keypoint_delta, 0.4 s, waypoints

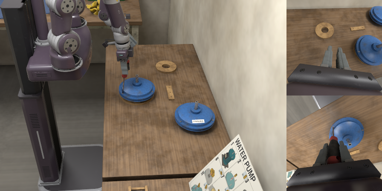R -65 889 1355, 10 99 -3, 15 1 99, 33. L -36 912 1655, 69 70 -19, -27 1 -96, 17. Base. Camera 1080, 1 61 79, 100 -2 0

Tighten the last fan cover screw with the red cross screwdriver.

R501502499498500528497499464 L500500500 B500500500
